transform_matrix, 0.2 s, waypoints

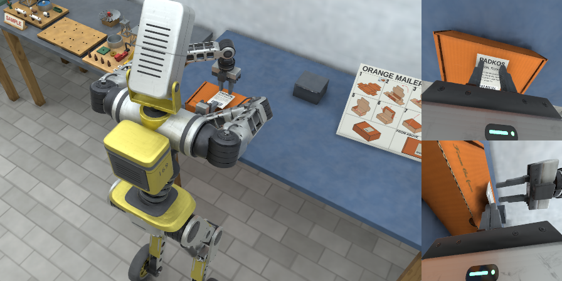R 438 33 99, 98 -1 -21, 21 0 98, 0. L 530 34 110, 0 0 -100, -1 -100 0, 34. Base. Camera -628 -593 1285, 56 34 -75, 51 -86 -1
right matrix: 0.009 0.206 0.978 0.438 1.000 0.002 -0.009 0.033 -0.004 0.978 -0.206 0.099; gripper: 0.000
left matrix: 1.000 -0.010 -0.001 0.530 -0.010 -1.000 0.002 0.034 -0.001 -0.002 -1.000 0.110; gripper: 0.034
base: 0.000 0.000 0.000

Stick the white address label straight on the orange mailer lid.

right matrix: 0.008 0.207 0.978 0.437 1.000 0.003 -0.009 0.033 -0.005 0.978 -0.207 0.095
left matrix: 1.000 -0.009 0.002 0.531 -0.009 -1.000 0.000 0.034 0.002 0.000 -1.000 0.093
